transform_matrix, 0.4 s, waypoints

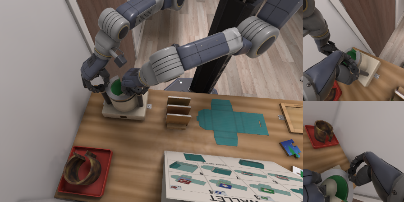R 615 -125 167, -1 1 -100, 95 -30 -1, 20, tips 14 29 124, 24 64 125, 6 65 124, -10 40 60, -21 39 54. L 521 -11 167, 0 0 -100, -22 98 0, 20, tips 16 -30 124, 22 -66 125, 4 -65 125, -13 -60 121, -27 -62 109. Base. Camera 706 260 640, -34 -37 -86, -72 70 -2
right matrix: 0.300 0.954 -0.008 0.615 0.954 -0.300 0.011 -0.125 0.008 -0.011 -1.000 0.167; gripper: 0.020; thumb: 0.014 0.029 0.124; index: 0.024 0.064 0.125; middle: 0.006 0.065 0.124; ring: -0.010 0.040 0.060; little: -0.021 0.039 0.054
left matrix: -0.976 -0.217 0.002 0.521 -0.217 0.976 0.003 -0.011 -0.003 0.002 -1.000 0.167; gripper: 0.020; thumb: 0.016 -0.030 0.124; index: 0.022 -0.066 0.125; middle: 0.004 -0.065 0.125; ring: -0.013 -0.060 0.121; little: -0.027 -0.062 0.109
base: 0.000 0.000 0.000

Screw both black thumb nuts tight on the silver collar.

right matrix: 0.695 0.719 -0.003 0.616 0.719 -0.695 0.002 -0.124 0.000 -0.004 -1.000 0.167; gripper: 0.006; thumb: 0.017 0.044 0.119; index: 0.023 0.058 0.123; middle: 0.006 0.060 0.122; ring: -0.010 0.041 0.057; little: -0.021 0.040 0.052
left matrix: -0.970 0.241 -0.004 0.522 0.241 0.970 -0.002 -0.010 0.004 -0.003 -1.000 0.167; gripper: 0.006; thumb: 0.016 -0.045 0.120; index: 0.021 -0.055 0.122; middle: 0.004 -0.061 0.124
